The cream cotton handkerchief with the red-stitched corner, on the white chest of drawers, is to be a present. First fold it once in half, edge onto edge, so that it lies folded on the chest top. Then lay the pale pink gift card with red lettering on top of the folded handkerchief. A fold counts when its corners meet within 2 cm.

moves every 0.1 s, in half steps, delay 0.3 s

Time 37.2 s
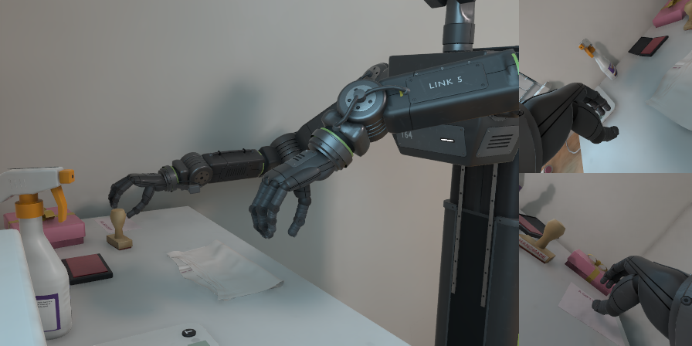C511 R422573524444577468434436462030t512518604i518560605m503561605r489561602l477563591e524551592 L509550414487599496594514530030t513482604i518440606m503439605r489439602l477437592e609494407

R453512490502508501500
R474508498 L504498502
hold
hold
hold
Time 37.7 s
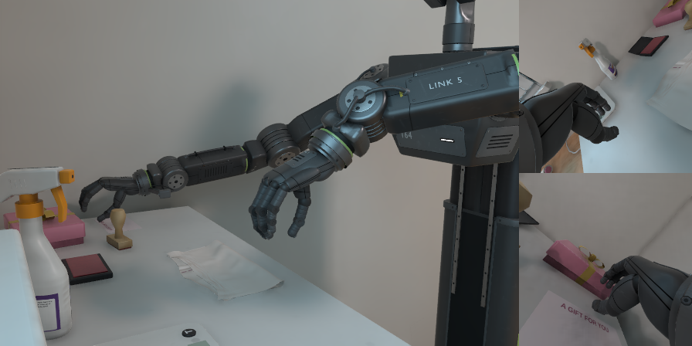C511 R407575521442577473430436468030t512518604i518560605m503561605r489561602l477563591e515542573 L509550414487599496594514530030t513482604i518440606m503439605r489439602l477437592e609494407

hold
R504506496
R505512494
R505516494
R505514498
R513508502
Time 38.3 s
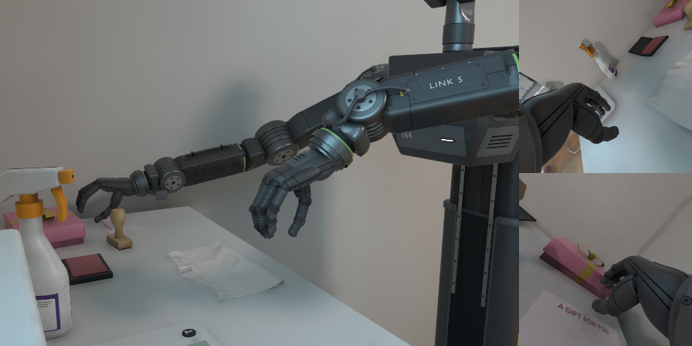C511 R406575521441577474430436468030t512518604i518560605m503561605r489561602l477563591e514540570 L509550414487599496594514530030t513482604i518440606m503439605r489439602l477437592e609494407

R521506508500498500500
R535504520
R548502529t501495501
R564500541
R574500548t500492501
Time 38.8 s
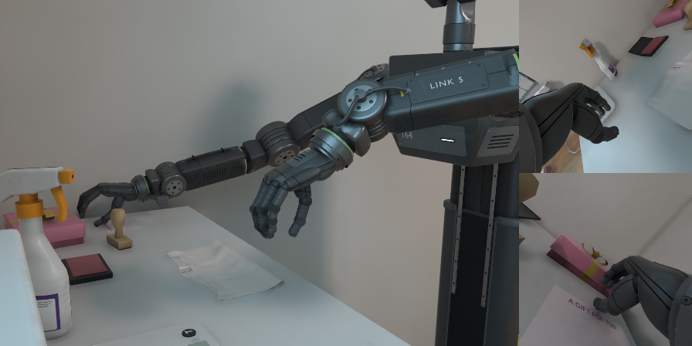C511 R407578520441577474430436468026t512522604i518560605m503561605r489561602l477563591e515541569 L509550414487599496594514530030t513482604i518440606m503439605r489439602l477437592e609494407

R576500549t500492501
R569500546t499491501
R556500537t499491501
R540500527t499491501
R526502515t499491501
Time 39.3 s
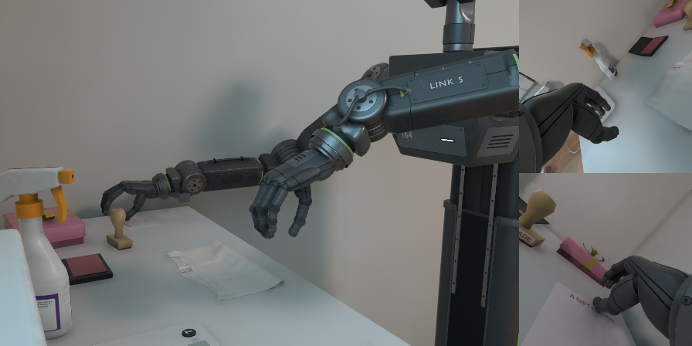C511 R419578528441577473430436468026t513522604i518560605m503561605r489561602l477563591e526555585 L509550414487599496594514530030t513482604i518440606m503439605r489439602l477437592e609494407

Rt499491501
Rt499491501
hold
Rt499490501
hold
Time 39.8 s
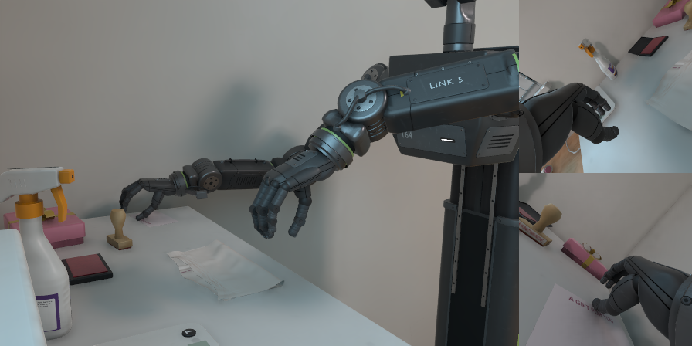C511 R427577533441576473431435468028t513520604i518560605m503561605r489561602l477563591e533560592 L509550414487599496594514530030t513482604i518440606m503439605r489439602l477437592e609494408

R504504504t498490501
R508504511t498489501
R515504519
R525504530
R536504540t498488501
R546504547
R554504549
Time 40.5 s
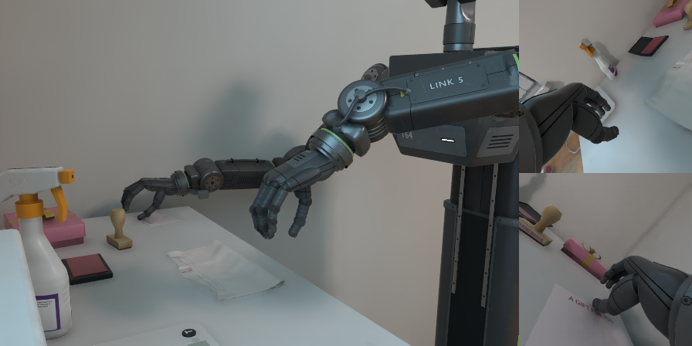C511 R428577534441576473431435468028t513519604i518560605m503561605r489561602l477563591e533560593 L509550414487599496594514530030t513482604i518440606m503439605r489439602l477437592e609494408

R559506547
R559506543
R558506536t498488500
R550504529t498487500
R541504521
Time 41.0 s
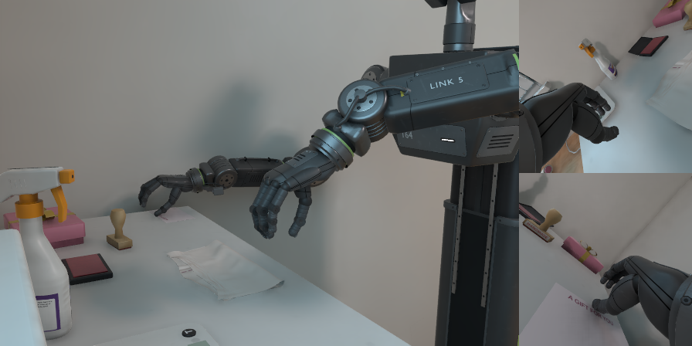C511 R437577543441576473430435468028t513519605i518560605m503561605r489561602l477563591e542562604 L509550414487599496594514530030t513482604i518440606m503439605r489439602l477437592e609494408

R529504514
Rt499487501
R509506504
hold
Rt500487501
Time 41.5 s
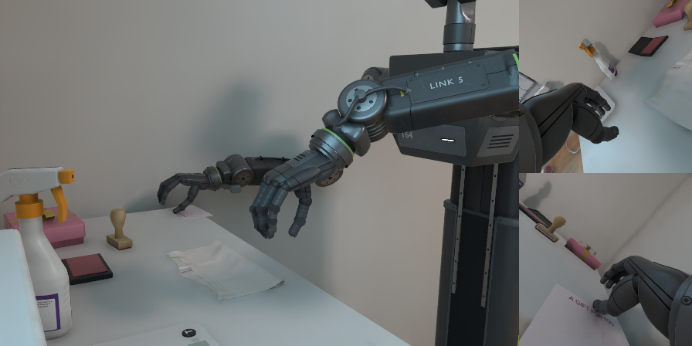C511 R447577549441576473431435468029t512518604i518560605m503561605r489561602l477563591e550563610 L509550414487599496594514530030t513482604i518440606m503439605r489439602l477437592e609494408

hold
R502504501t501495501i500497500m500497500r500498500l500497500
R496492498t501501500i500498500m500499500r500496500l500496500
R499478497t501508498i500496499m500498499
R525474512498498504500t502514497i500493499m500496499
R561478535496496509500t502515496i500493498
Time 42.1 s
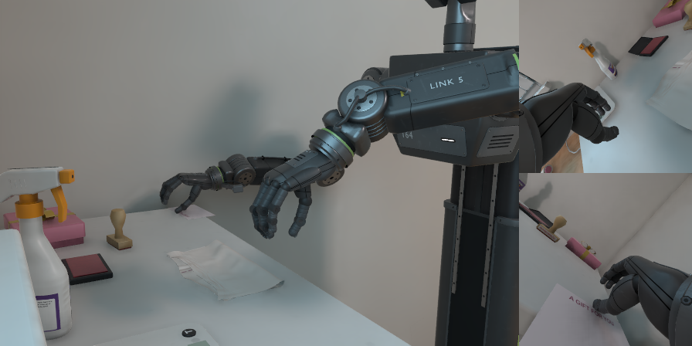C511 R448577549441577474430436468027t512519605i518559605m503559605r489560602l477561591e551563611 L509550414487599496594514530030t513482604i518440606m503439605r489439602l477437592e609494408

R590486552493492514500t500496501i500501501m500499501
R598490558490490520500
R593502555488490523500
R581514549487490522500
R560530537487490522500
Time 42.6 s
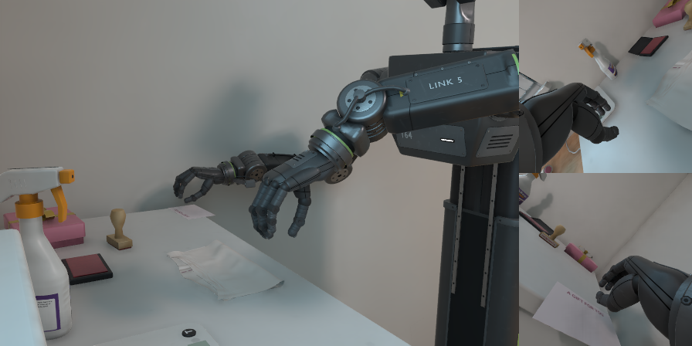C511 R457573555438573470435431468014t513528603i518554605m503556605r489557602l477559591e558562617 L509550414487599496594514530030t513482604i518440606m503439605r489439602l477437592e609494407

R541542525487488522500
R519548512490490520500
R502546501492492516500
R479530488495496511500
R462514477
